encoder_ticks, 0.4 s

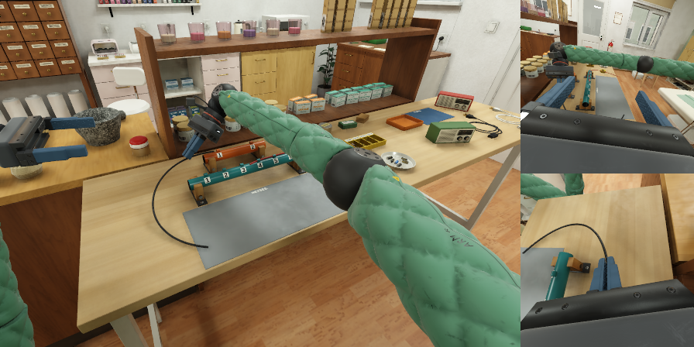R joints 83 -20 -78 37 -57 95 -91, 750 450 932, -65 37 -67, 50 86 -1, 3. L joints 10 32 50 131 -70 89 -24, 489 498 1111, 61 -79 -7, -79 -61 -5, 110. Torso joints 563. Camera 146 34 1340, 79 24 -56, 29 -96 0
2996,1822,1156,2466,1402,3130,1017,3,2161,2408,2617,3538,1246,3059,1778,110,563

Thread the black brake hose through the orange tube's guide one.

3001,1827,1149,2464,1394,3138,1010,0,2162,2409,2616,3538,1245,3058,1778,110,563
